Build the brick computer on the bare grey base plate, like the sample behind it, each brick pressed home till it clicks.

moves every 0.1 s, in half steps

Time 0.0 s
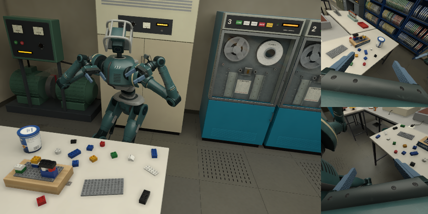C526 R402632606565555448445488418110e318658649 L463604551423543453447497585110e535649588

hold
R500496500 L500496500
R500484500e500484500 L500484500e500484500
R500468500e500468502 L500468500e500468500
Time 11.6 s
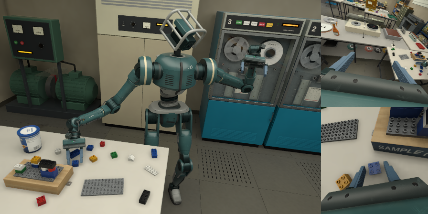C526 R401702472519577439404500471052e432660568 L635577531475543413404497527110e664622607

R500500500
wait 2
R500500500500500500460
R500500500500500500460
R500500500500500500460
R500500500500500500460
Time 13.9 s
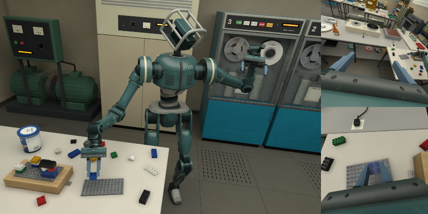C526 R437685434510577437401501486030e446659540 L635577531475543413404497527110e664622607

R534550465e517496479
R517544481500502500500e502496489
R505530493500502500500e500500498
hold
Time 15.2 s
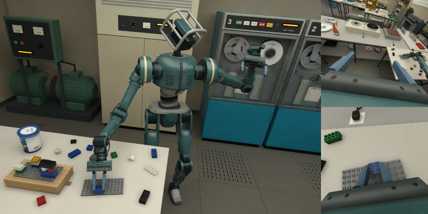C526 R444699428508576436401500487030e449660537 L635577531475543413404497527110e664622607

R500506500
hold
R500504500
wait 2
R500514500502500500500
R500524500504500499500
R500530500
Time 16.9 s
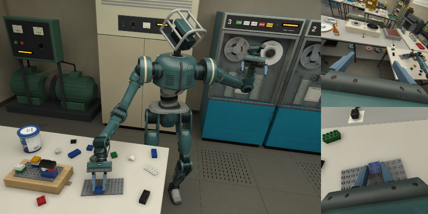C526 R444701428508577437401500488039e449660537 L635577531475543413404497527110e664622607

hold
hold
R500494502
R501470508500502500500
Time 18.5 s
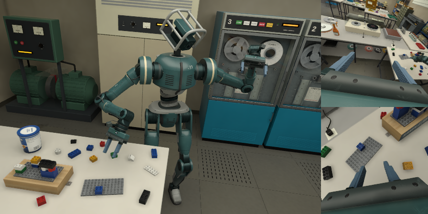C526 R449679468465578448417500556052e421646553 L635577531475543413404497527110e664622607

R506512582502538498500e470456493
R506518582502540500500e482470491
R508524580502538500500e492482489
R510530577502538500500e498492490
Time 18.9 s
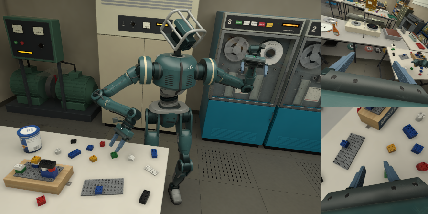C526 R450682483454578458433501574052e416639552 L635577531475543413404497527110e664622607

R507536572502536500500e503500491
R506542558502530498500e505504495
R506544544502524498500e505504493
R502528524502514500500e505502493
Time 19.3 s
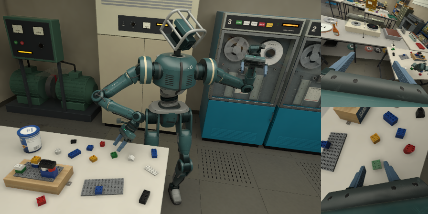C526 R452691496446579471452500588052e417639551 L635577531475543413404497527110e664622607

Re501500496
R500502500
hold
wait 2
R489528494e496494499
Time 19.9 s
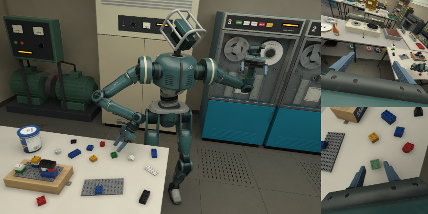C526 R452692496446579472453500588052e417639550 L635577531475543413404497527110e664622607

R478554488500498500500e493486495
R478552488e495488495
R484534493e497492494
R493516497
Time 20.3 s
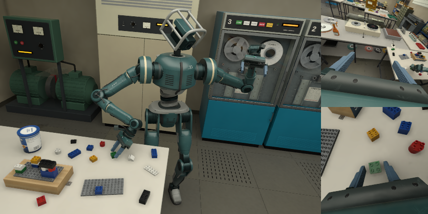C526 R448701494446579471452500588052e416637549 L635577531475543413404497527110e664622607

R498504498
hold
hold
hold
R500500500500500500460
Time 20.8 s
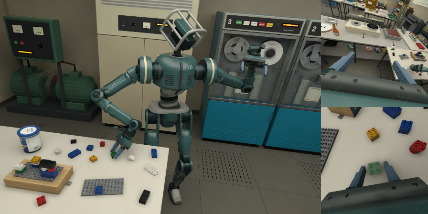C526 R447702494446579471452500588052e416637549 L635577531475543413404497527110e664622607

R500500500500500500460
R500500500500500500460
R500500500500500500460
hold
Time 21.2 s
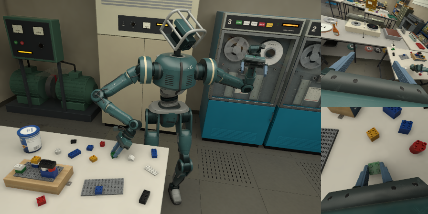C526 R447702494446579471452500588030e416637549 L635577531475543413404497527110e664622607

hold
R501486496500498500500
R504458487500494500500
R509448472500484500500
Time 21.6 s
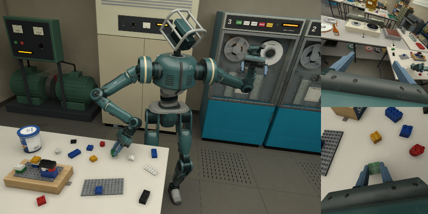C526 R448696492447579469449500586030e415635548 L635577531475543413404497527110e664622607

R515462459500474500500
R519480446500466500500
R518494442500462500500
R518500440500462500500
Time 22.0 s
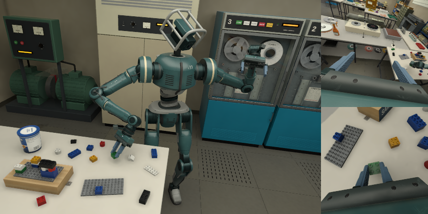C526 R451693482455579459432500573030e415633546 L635577531475543413404497527110e664622607

R520500440500462500500
R522502439500462500500
R522500441500462500500
R522500443500462500500
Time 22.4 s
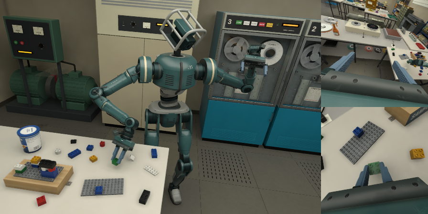C526 R456693470468579448414499552030e416632543 L635577531475543413404497527110e664622607

R522498443498462498500
R522498441498462498500
R520496442500462500500
R522496443500464500500
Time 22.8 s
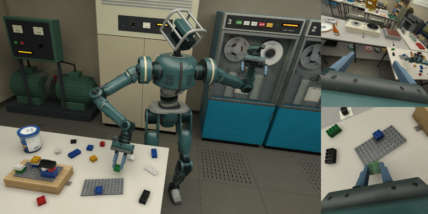C526 R461693457484579441403500526030e417631541 L635577531475543413404497527110e664622607

R523496445500464500500
R521500446500462500500
R521506447500462500500e512494476
R517516458500468500500
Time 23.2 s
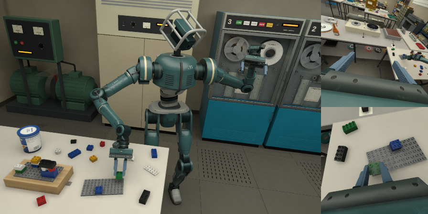C526 R465693445501579439400500499030e419631536 L635577531475543413404497527110e664622607

R510524476500480500500
R505524491500490500500
R502512498
hold
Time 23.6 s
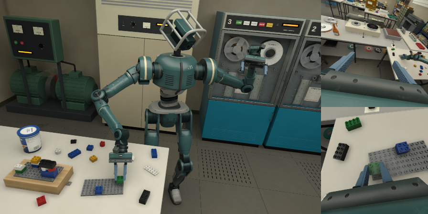C526 R467697442507579439401500489030e421632534 L635577531475543413404497527110e664622607

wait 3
R500508502500498500500
R500514502
R500516502500498500500
R500512500
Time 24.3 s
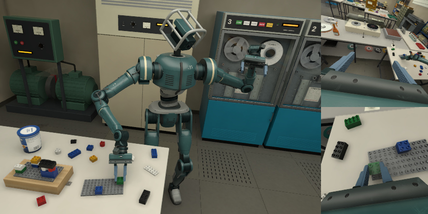C526 R467699442507579439401500488030e421633534 L635577531475543413404497527110e664622607

R500508500
hold
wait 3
R502506502
R504508501
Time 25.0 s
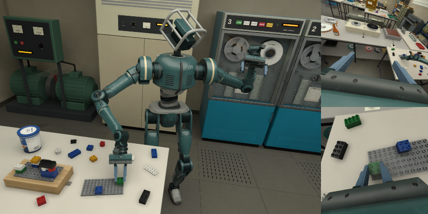C526 R467699442507579439401500488030e421633535 L635577531474543413404497527110e664622607

R504518501
R502524500502500500500
R502528500504500499500
R502528500
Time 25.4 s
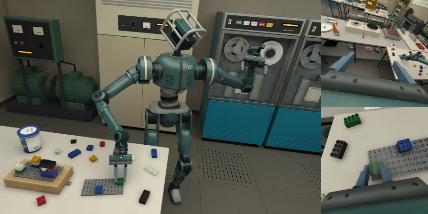C526 R467700442508579439401500488030e422634534 L635577532474542413404497527110e664622607

R502518500
R502508500502500502500
R502504500500500502500
hold
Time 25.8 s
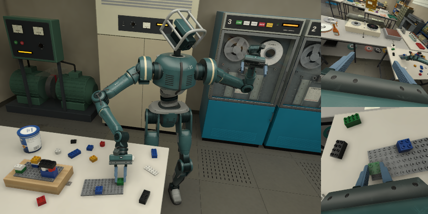C526 R467700442507579439401499488030e422634535 L635577531475543413404497527110e664622607

hold
R502504500502500500522
hold
hold
hold
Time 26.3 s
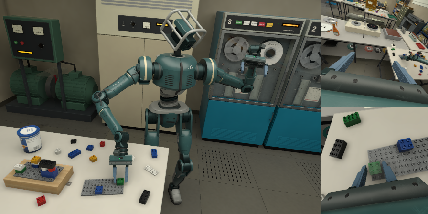C526 R467701442507579440401500488048e422634534 L635577531475543413404497527110e664622607

hold
hold
R502496502
R505472507500496500500
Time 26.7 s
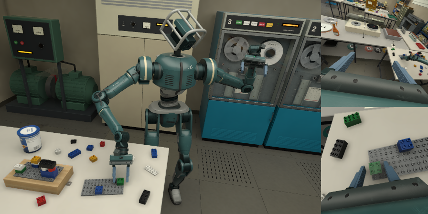C526 R468700443508579440401500487052e422634534 L635577531475543413404497527110e664622607

R509450515500490500500
R517452527500478500500
R527466538500468500500
R530480543500462500500
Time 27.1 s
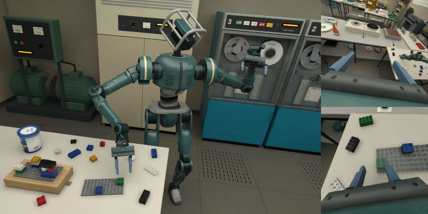C526 R471692448516579441404499473052e417627537 L635577531475543413404497527110e664622607

R533488547500460500500
R533494549502462500500
R533498549502462500500
R531500551500462500500
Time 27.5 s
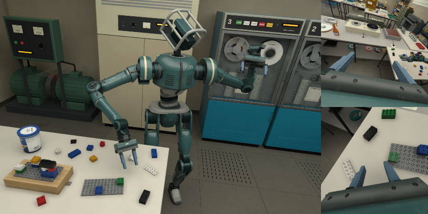C526 R479690460534579449417500444052e413622540 L635577531474543413404497527110e664622607

R531498549500462500500
R531500551502462500500
R533498551502460500500
R531500551500460500500
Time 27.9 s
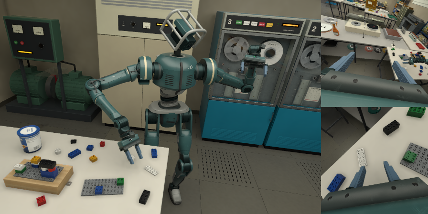C526 R486689471547580462436500423052e411619542 L635577531475543413404497527110e664622607

R531498551500462500500
R529500552500462500500
R529500552500462500500
R529500552502462502500
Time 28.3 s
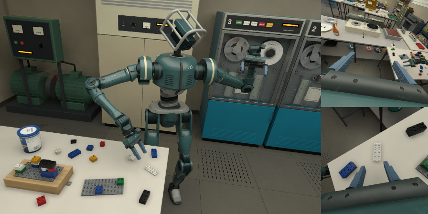C526 R492689482555580476460500408052e410618543 L635577531475543413404497527110e664622607

R530498554502460502500e503498493
R532498553500460500500e503498493
R529498552500462500500
R528500554500462500500
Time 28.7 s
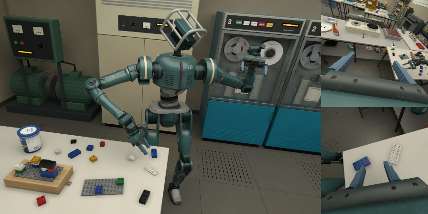C526 R498689493560580492488500401052e410618542 L635577531475543413404497527110e664622607

R528502552500462500500
R525512548500466500500
R521520539502474500500
R512516524502486502500
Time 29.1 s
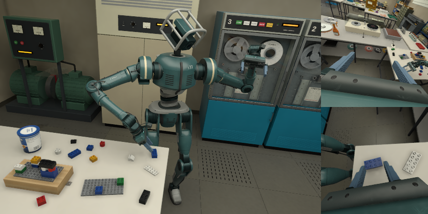C526 R503691503560580506510500400052e412621541 L635577531475543413404497527110e664622607

R503506508
R500500500500500500500
hold
hold
hold
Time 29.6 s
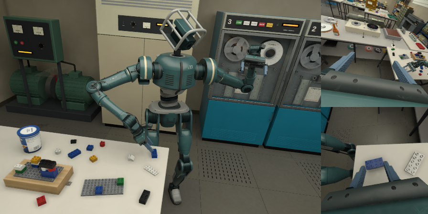C526 R503691503560580507511500401052e413621540 L635577531475543413404497527110e664622607

R507514503500500500532
R513528504500498500500
R517534505
R517532505
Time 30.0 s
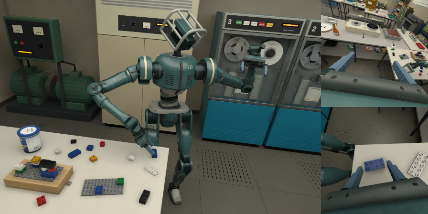C526 R505696504560580507511500401074e414624539 L635577531475543413404497527110e664622607

R515530503
R513526502
R508518501
hold
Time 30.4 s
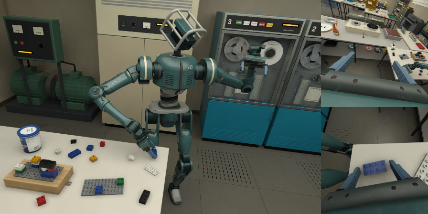C526 R508702504560580507511500401084e417628538 L635577531475543413404497527110e664622607

hold
hold
hold
R500500500500498500460
R500500500500498500460
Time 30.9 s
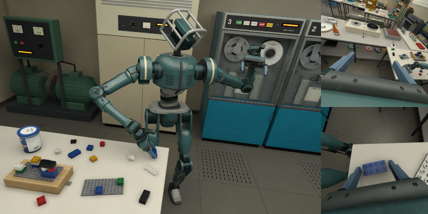C526 R508702504560580508512500401074e417628538 L635577531475543413404497527110e664622607

R500500500500500500460
R500500500500500500460
R500500500500500500490
R500500500500500500490
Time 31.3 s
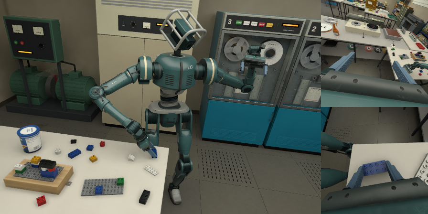C526 R508702504560580507512500401062e417628538 L635577531475543413404497527110e664622607

R495484497500502500490
R486458488500506500500
R471446475500516500500
R458452461500526500500
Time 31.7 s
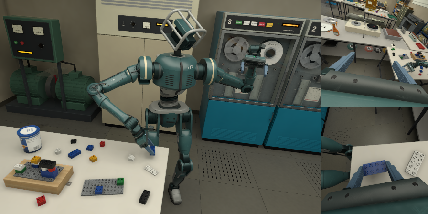C526 R504694500560580503504500400062e414624539 L635577531474543413404497527110e664622607

R449466450500534500500
R442478445500538500500
R437488444500538500500
R437490442498538500500
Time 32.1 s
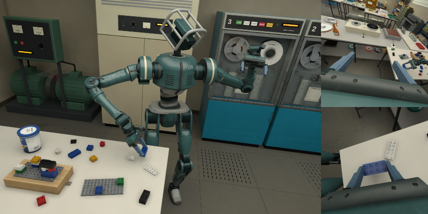C526 R493689490559580488480501402062e409617544 L635577531474543413404497527110e664622607

R437494444500536500500
R437496444500536500500
R435496444498538500500
R435496444498538500500
